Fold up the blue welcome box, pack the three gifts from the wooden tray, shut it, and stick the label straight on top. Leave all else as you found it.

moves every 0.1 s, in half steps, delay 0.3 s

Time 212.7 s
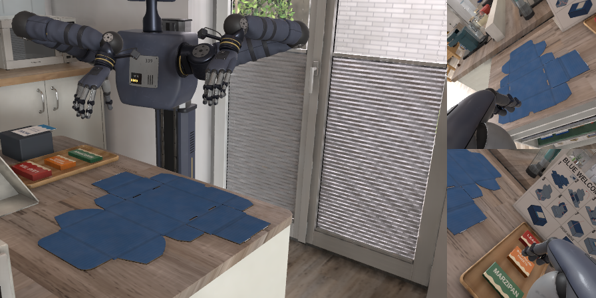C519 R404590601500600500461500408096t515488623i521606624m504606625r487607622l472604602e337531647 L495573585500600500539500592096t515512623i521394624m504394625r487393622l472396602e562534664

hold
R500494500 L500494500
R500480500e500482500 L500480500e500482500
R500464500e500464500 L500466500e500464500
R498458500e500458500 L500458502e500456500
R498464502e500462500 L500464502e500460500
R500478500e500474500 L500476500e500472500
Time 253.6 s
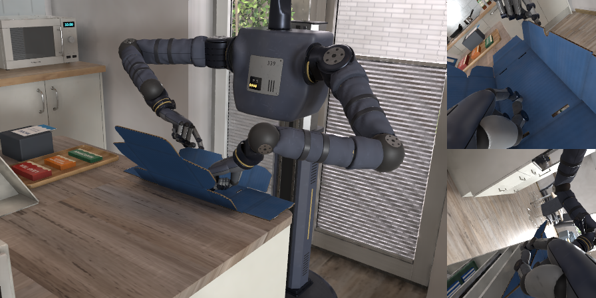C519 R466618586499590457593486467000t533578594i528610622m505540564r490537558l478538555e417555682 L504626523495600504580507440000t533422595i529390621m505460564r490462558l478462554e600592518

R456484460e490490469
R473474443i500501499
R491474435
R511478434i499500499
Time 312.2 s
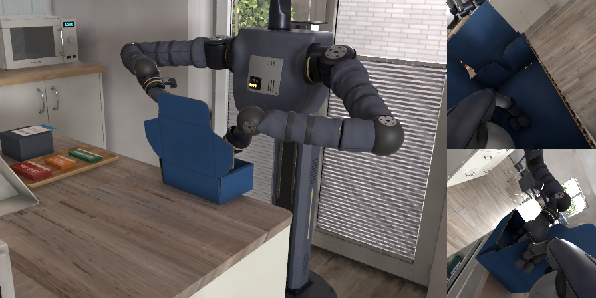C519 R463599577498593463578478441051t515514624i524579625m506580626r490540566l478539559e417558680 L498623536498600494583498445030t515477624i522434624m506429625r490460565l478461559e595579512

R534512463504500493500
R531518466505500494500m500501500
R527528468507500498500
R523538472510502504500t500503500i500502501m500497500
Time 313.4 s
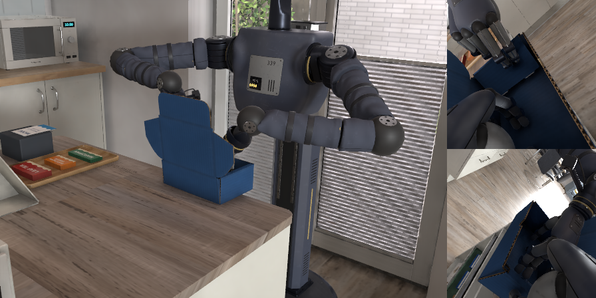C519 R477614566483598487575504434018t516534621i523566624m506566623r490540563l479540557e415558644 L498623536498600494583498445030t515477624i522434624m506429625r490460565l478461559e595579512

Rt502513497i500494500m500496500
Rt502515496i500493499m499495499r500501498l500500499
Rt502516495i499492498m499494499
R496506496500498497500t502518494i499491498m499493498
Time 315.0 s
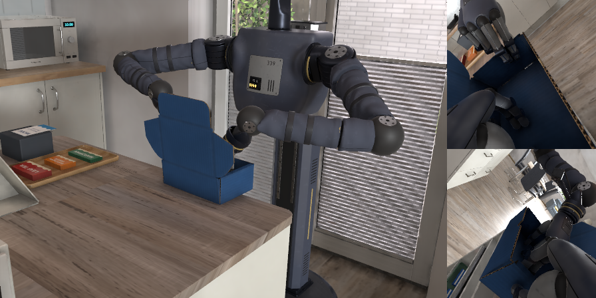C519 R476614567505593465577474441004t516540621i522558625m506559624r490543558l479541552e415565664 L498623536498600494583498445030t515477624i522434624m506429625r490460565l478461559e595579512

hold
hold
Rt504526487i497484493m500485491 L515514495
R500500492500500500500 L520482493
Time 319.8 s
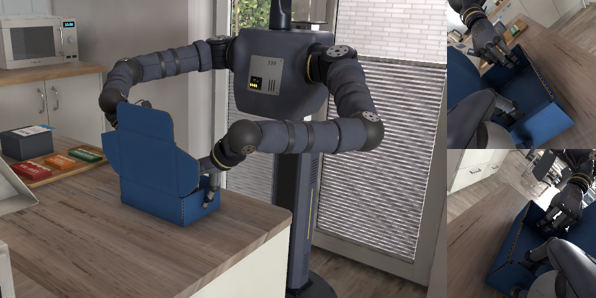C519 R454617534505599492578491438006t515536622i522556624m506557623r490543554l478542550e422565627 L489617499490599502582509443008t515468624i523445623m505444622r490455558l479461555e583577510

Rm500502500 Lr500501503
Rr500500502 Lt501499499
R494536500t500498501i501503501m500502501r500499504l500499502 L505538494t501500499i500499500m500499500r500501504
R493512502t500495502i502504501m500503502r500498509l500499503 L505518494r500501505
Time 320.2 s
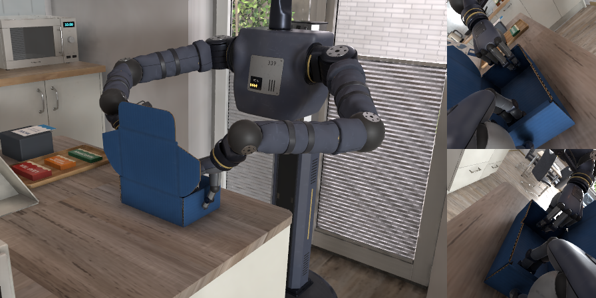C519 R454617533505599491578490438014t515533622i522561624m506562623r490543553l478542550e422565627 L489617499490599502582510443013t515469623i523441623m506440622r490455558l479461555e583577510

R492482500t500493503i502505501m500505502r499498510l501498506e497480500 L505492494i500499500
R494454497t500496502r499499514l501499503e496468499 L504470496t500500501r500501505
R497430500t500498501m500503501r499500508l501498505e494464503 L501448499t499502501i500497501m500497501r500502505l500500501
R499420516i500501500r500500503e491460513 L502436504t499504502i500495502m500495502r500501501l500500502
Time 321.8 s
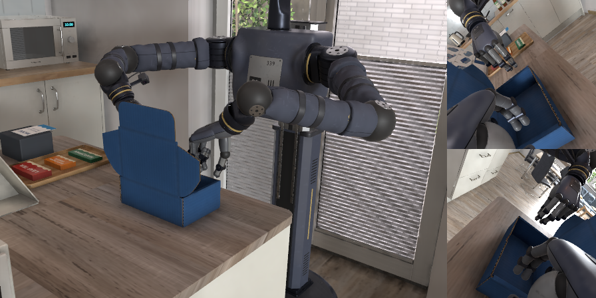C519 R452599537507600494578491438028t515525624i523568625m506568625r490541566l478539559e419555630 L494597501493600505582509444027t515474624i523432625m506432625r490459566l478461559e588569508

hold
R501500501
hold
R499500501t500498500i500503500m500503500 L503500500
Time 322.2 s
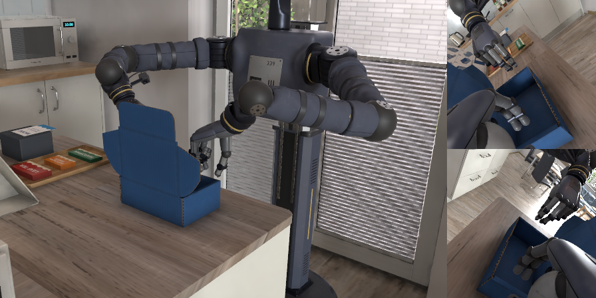C519 R452598537507600494578491438028t515525624i523568625m506568625r490541566l478539559e419554631 L495597501493600505582509444027t515474624i523432625m506432625r490459566l478461559e588569508

R488498513499512499500t500497500 L517494496502488504500
R476494529497528497500t500498500 L538488491503474508500
R471490538496536499500t500496500i500504500m500504500 L549484491503466511500
R469490540496536499500t500498500i500502500m500502500 L550482489505464513500e590490517
R465494536497536497500t500495500i500505500m500505500 L546486488505466513500
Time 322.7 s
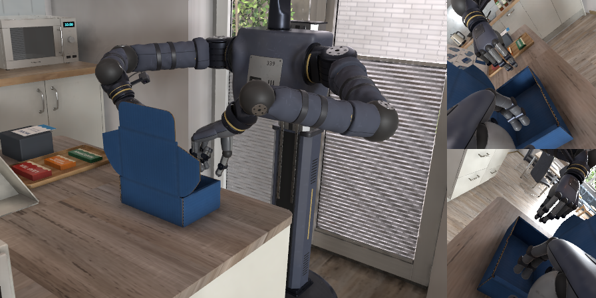C519 R451598539507600493573490433032t515523624i523570625m506570626r490541566l478539559e417554636 L497596500491599505585511449027t515474624i523432625m506432625r490459566l478461559e595569509

R458498532498536496500t500498500i500502500m500502500 L540490485505466513500
R449500526500536497500t500495500i500505500m500505500e494486554 L532492483506466511500
R440502524501538499500t500498500i500501500m500502500e496486545 L523494483510466509500
R430504520503538500500t500494500i500505500m500505500e499488537 L516498485516468506500
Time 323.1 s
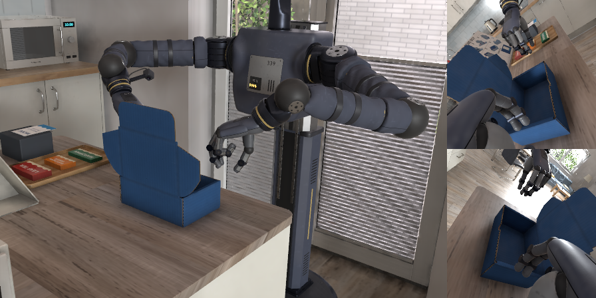C519 R443596547506599489552487416040t515520624i523574625m506575626r490541566l478539559e414552651 L507593498480598504594520473027t515474624i523432625m506432625r490459566l478461559e613567513

R421510515506536500500t501498500i500502500m500501500 L509500487519468503500
R414512508506536500500t501494500i500506500m500505500 L505502488521470503500
R413512507504536501500t500498500i500502500m500502500 L504502487521470503500
R414510508504536501500t500494500i500505500m500506500 L504502487521470503500
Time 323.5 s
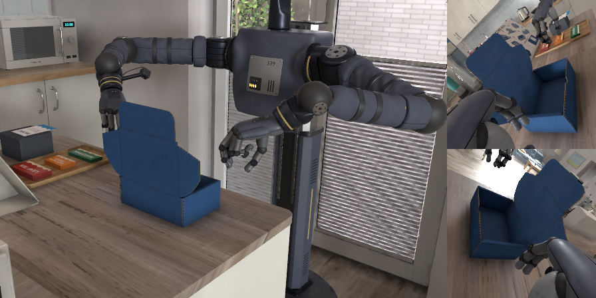C519 R429597552504599489526488404049t514515624i523578625m506579626r490541566l478539559e414550659 L512592495473596507596527500027t515474624i523432625m506432625r490459566l478461559e621565516

R413510510506538500500t500498500i500501500m500502500 L504502487521470503500
R413510510506538500500t500495500i500505500m500505500e500490497 L504502487521470503500e507498504
R414512508504536501500t500498500i500502500m500502500 L501502487521470503500e506494503
R413512507504536501500t500494500i500506500m500505500 L499504486521470503500e504490501
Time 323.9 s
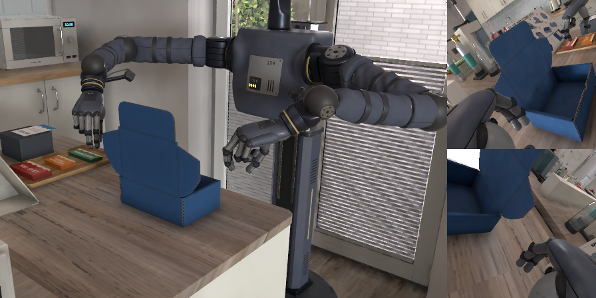C519 R410599553502600492499492400058t515510625i523583625m506583626r490541566l478539559e414550661 L512592492468593516593528526027t515474624i523432625m506432625r490459566l478461559e624564518

R413512507506538500500t500498500i500502500m500502500 L499502486521470503500e506494503
R414512508506538500500t500494500i500506500m500505500 L499502486520470502500
R414510508506536503500t500497500i500503500m500503500 L498504487520470502500
R414510508506536503500t500495500i500505500m500506500 L498504487521470503500
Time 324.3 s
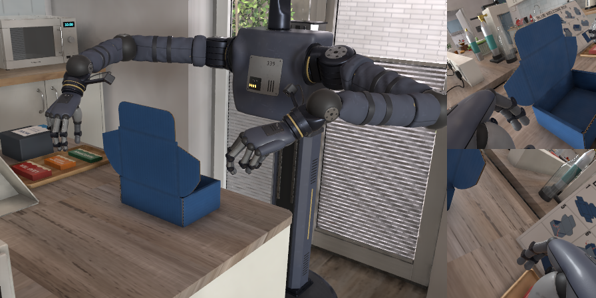C519 R391602555501600495472495404067t515506625i523588625m506588626r490541566l478539559e414548658 L512592490461589523583523550027t515474624i523432625m506432625r490459566l478461559e626563518

R415510507504536501500 L498504487521468503500
R444508505503524500500 L499504486521468503500
R479504502501510501500t500499500 L499504486521470503500m500501500
L499504489521470503500t500496500i500501500m500502500r500500499
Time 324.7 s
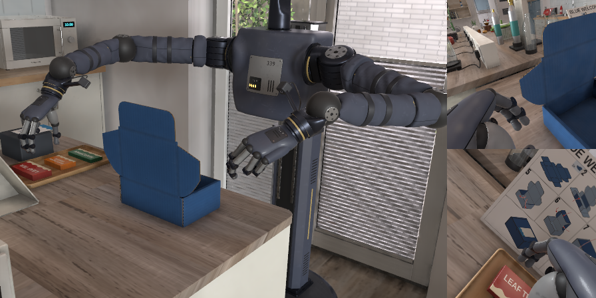C519 R372604557500600499446499416077t515501625i523593625m506593626r490541566l478539559e414549651 L512593487453584527569515571027t515474624i523432625m506432625r490459566l478461559e626563519

L499502489521470503500t500499500i500500501m500501500r500501500
L500502492514480502500
Lt500502500
hold
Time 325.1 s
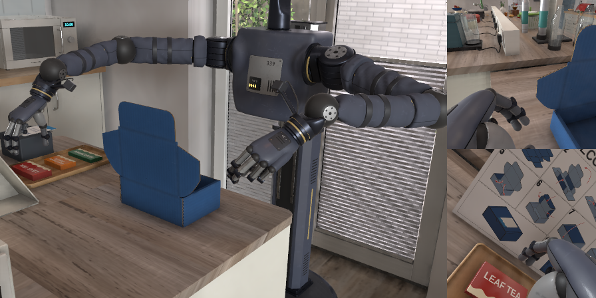C519 R367605557500600500440500420080t515499625i523594625m506595626r490541566l478539559e414549650 L511594484445578529550504586024t515472624i523433625m506433625r490460566l478461559e626563519

L499500501500500500500r500499500
Li500500499
R500502500t500502500i500498500m500498500
R497526497i500499500m500499500
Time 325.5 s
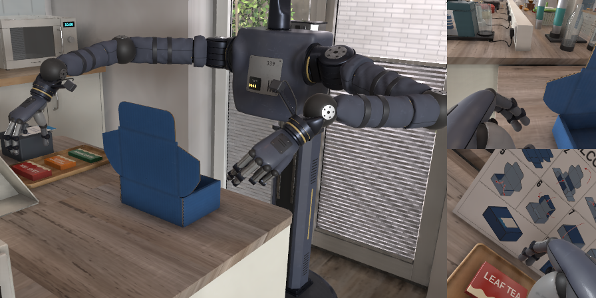C519 R367605557499600500440500420080t515499625i523594625m506595626r490541566l478539559e414549650 L511594483442577529545500589026t515474624i523432626m506433625r490460566l478461559e626564518

R494554492t500501500i500499500
R494562492t500501500i500499500m500499500e502524480
R497552494499500499500t500506500i500496500m500496499r500500498l501500499e502516486
R500538503t500501500i501500500m500500499r500499500l501500500
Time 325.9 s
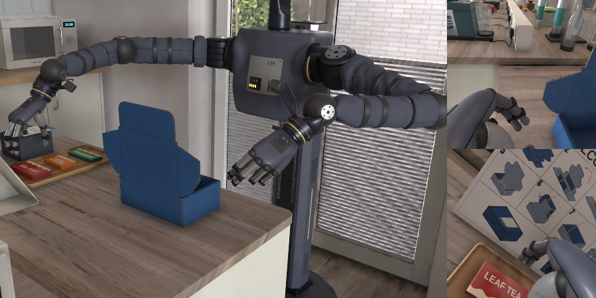C519 R367609557500600500440500420077t515501625i523593625m506593626r490541566l478539559e414552648 L511594483442577529545500589026t515474624i523432625m506433625r490460566l478461559e626564518

R506528508500500500500t500506500i500497500m500497500r500500499
R510522512t500499500i501500500m500499501r500500501l500500501 L501500501
R509516511i500499500
R505510507i500501500
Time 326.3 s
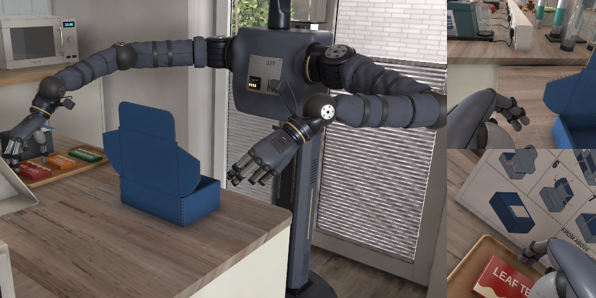C519 R366619556500600500440500420072t515504625i524591625m506592625r490540566l479539559e415555647 L511594483442577529545500589026t515474624i523432625m506433625r490460566l478461559e626563519

R502504504
hold
Rt500501500i500498500m500498500
Rt500510500i500489500m500489500
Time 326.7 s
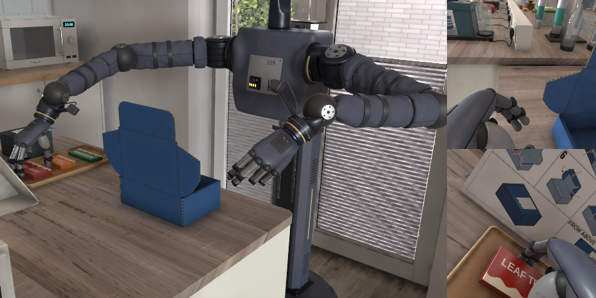C519 R368622558500600500440500420072t515504625i524590625m506590626r490540566l479539560e415556649 L511594483442577529545500589026t515474624i523432625m506433625r490460566l478461559e626563519

Rt500511500i500488500m500488500
Rt500510500i500489500m500488500
Rt500498500i499500500m500498500
Rt500504500i499499500m500498499r500500499l500500499
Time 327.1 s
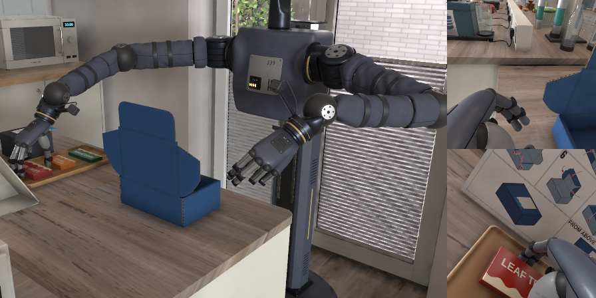C519 R368622558500600500440500420061t515509625i524584626m506585626r490540566l479539560e415556649 L511594483442577529545500589026t515474624i523432625m506433625r490460566l478461559e626563519

Rt501510499i499497499m500496498r500500497l500500498
Rt501516498i500493499m500494498l501500497
Rt501514499r500500497l501501497
Rt501515498i500491499m500492499r500500497
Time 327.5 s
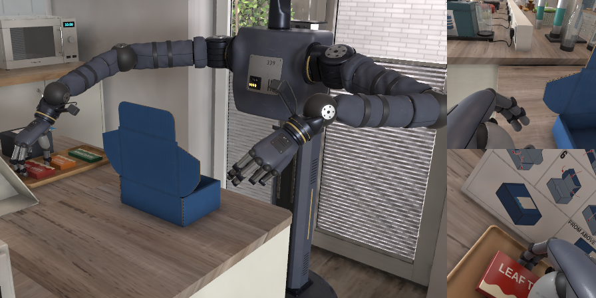C519 R368622558500600500440500420055t515511625i523580625m506581625r490540565l478539559e415556649 L511594483442577529545500589026t515474624i523432625m506433625r490460566l478461559e626563519

Rr500500497l501501498
Rr500500497l500500498
Rr500500497l500500498
R500498500
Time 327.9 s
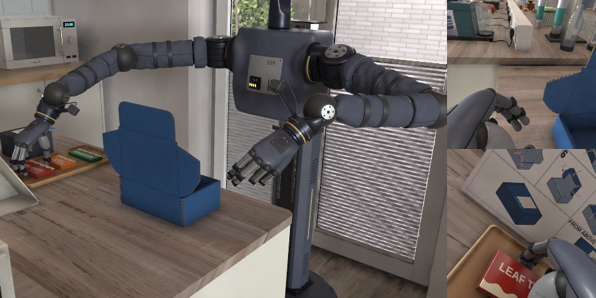C519 R368622558500600500440500420053t515512624i524580625m507580625r490540562l479540556e415556649 L511594483442577529545500589026t515474624i523432625m506433625r490460566l478461559e626563519

R500474500r500501497l500501498
R503442500
R520432499499498501500
R542444498497498503500r500501499l500501499
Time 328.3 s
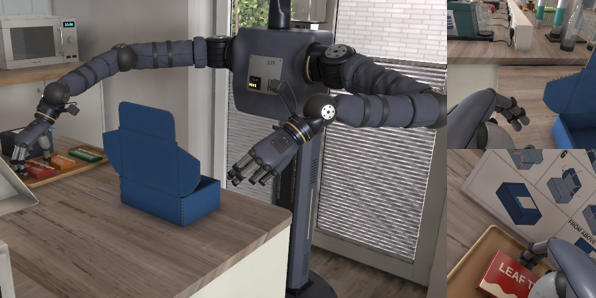C519 R368621558500600500440500420053t515512624i524580625m507580625r490540559l478540553e414555649 L511594483442577529545500589026t515474624i523432625m506433625r490460566l478461559e626563519

R568462497496496502500
R589476495494494503500e499480531
R600482494494494503500r500501499e500480530
R604482492494494503500
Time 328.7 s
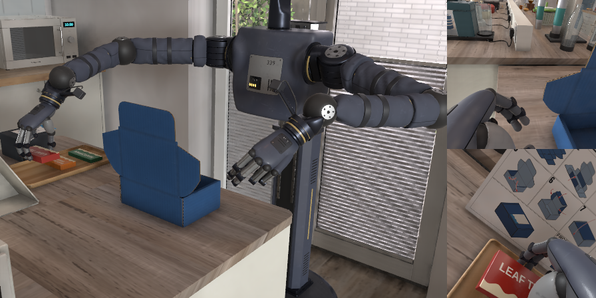C519 R376609558499600498441498419053t515512624i524580625m507580625r490542557l478542552e414550655 L511594483442577529545500589026t515474624i523432625m506433625r490460566l478461559e626563519

R603482494494494503500
R603484494494494503500
R603484494494494503500
R603484494494494503500
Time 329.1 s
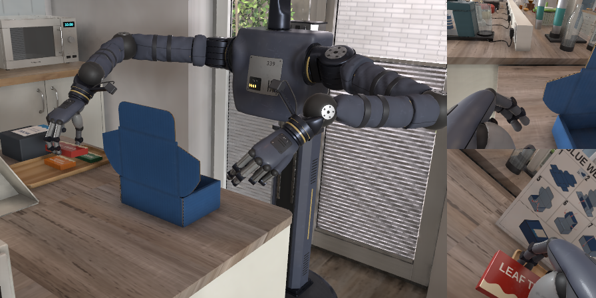C519 R399605556496600493445492417053t515512624i524580625m507580625r490542556l478542551e414547660 L511594483442576529545500589026t515474624i523432625m506433625r490460566l478461559e626564518

R601484490494492503500e499494486
R600486486494492503500e501490469
R595488476494496503500
R592492465494500503500
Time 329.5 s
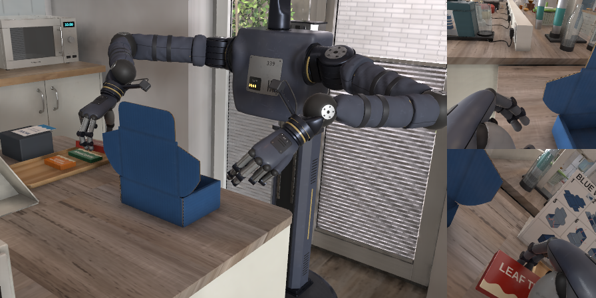C519 R421601555493599488450486415053t515512624i524580625m507580625r490542556l478542551e414547659 L511594483442577529545500589026t515474624i523432625m506433625r490460566l478461559e626564518

R587494452494504503500
R582498442496508502500e518498400
R579498434499508501500
R576498429497508503500
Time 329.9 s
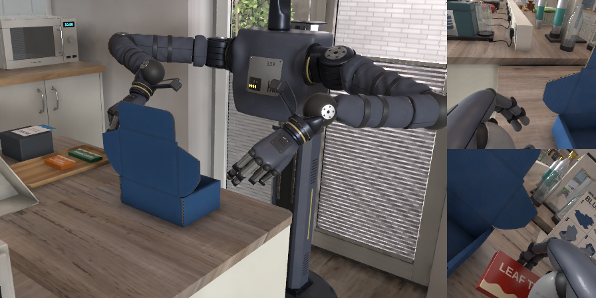C519 R441599547491598484450481415053t515512624i524579625m507580625r490542556l478542551e415547645 L511594483442577529545500589026t515474624i523432625m506433625r490460566l478461559e626564518

R576500429496508502500e546504393
R576500431496508502500e555504396
R568508432499508501500e558508407 Le500498500
R558522434501506499500e559516418
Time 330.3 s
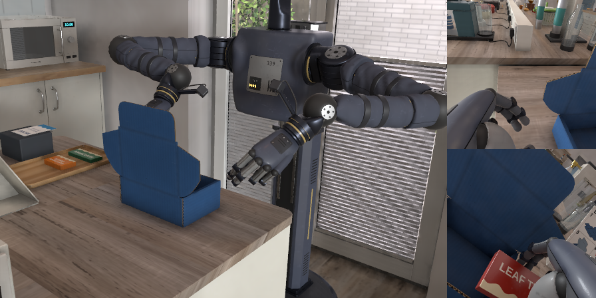C519 R458599532488598482445479419053t515512624i524579625m507580625r490542556l478542551e423547622 L511594483442577529545500589026t515474624i523432625m506433625r490460566l478461559e626564518

R538546443508504494500e548528438
R518560451514502488500e536530457
R503572470518500486500 Le500498500
R497566489519500485500
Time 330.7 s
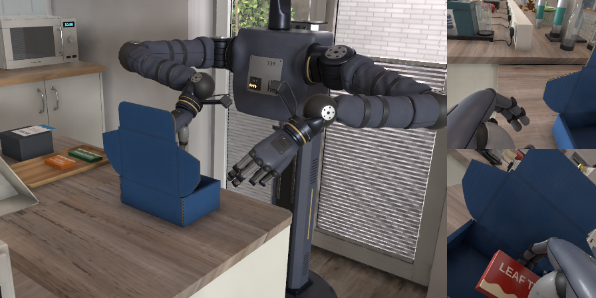C519 R470604518489598485441481421053t515512624i524579625m507580625r490542556l478542551e435550604 L511594483442576529545500589026t515474624i523432625m506433625r490460566l478461559e626564518

R496558499514500488500
R497554500510500492500t500513499i499493500m499494499
R499532499t500505500i500497500m500497500
Rt500499500i500501500m500501500
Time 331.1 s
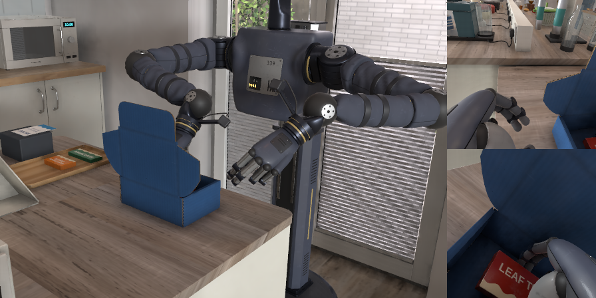C519 R471619515499600498440498420053t515512624i524579625m507580625r490542556l478542551e439557600 L511594483442577529545500589026t515474624i523432625m506433625r490460566l478461559e626563518

Rt500499500i500502500m500502500
Rt500498500i500503500m500503500
Rt500496500i500504500m500504500
Rt500491500i500510500m500509500r500500503l501498502
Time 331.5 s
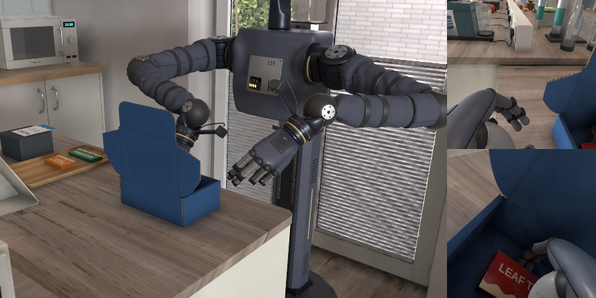C519 R471623514500600500440500420056t515510624i524581625m507582625r490542556l478542551e440559600 L511594483442577529545500589026t515474624i523432625m506433625r490460566l478461559e626563518

Rt500493500i500508500m500510500r500499504l500499503
Rt500496500m500509500r500497504l500498506
Rm500503500r500499505
Rm500499500l500500503
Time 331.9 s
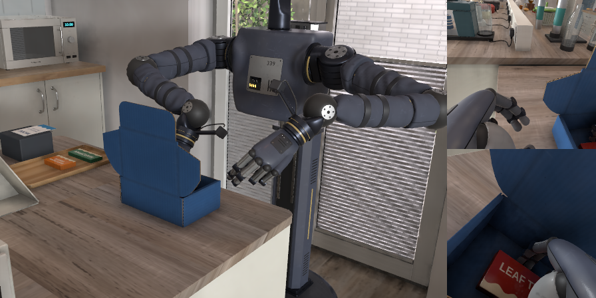C519 R471623515500600500440500420072t515503625i524590625m507590625r490542559l478540553e440559600 L511594483442577529545500589026t515474624i523432625m506433625r490460566l478461559e626563518

Rr500500504l501500502
hold
hold
Rr500500501l500500501
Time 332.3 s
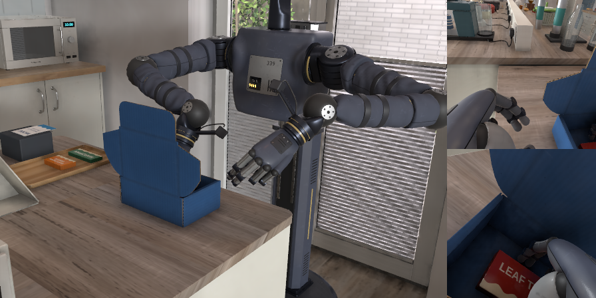C519 R471623514500600500440500420075t515502624i524591625m507592625r490540564l478539558e440559600 L511594483442577529545500589026t515474624i523432625m506433625r490460566l478461559e626563518

hold
hold
R499498501
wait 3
R501454501490500508500
R502410507478500515500
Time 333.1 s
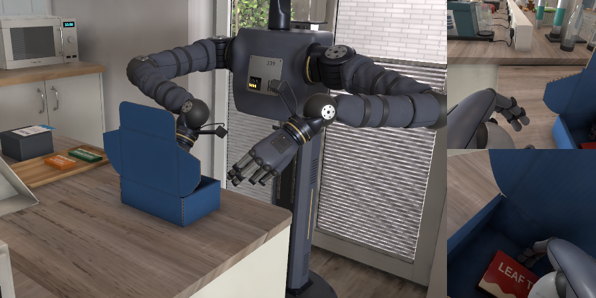C519 R471623515500600500440500420075t515502624i524591625m507592625r490540566l479539559e439559600 L511594483442577529545500589026t515474624i523432625m506433625r490460566l478461559e626563518

R498396523475500518500
R492408544480498517500e469452534 Le500500500
R470436559488496510500e456458554
R448464569496494504500e444472576
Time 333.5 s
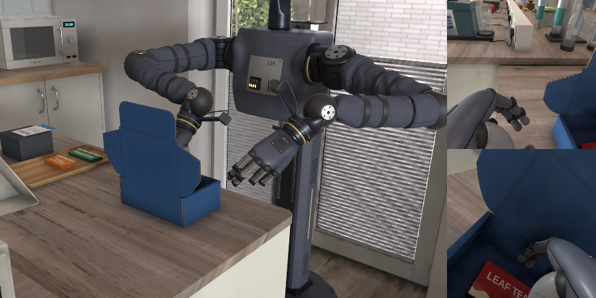C519 R470608516491599488440485421075t515502624i524591625m507592625r490540566l479539559e436552603 L511594483442576529545500589026t515474624i523432625m506433625r490460566l478461559e626563518

R431484575501492499500e440490592
R423494576504490496500e441494606 Le500496500
R421502577506490497500e450496611
R420500576506490497500e460500615
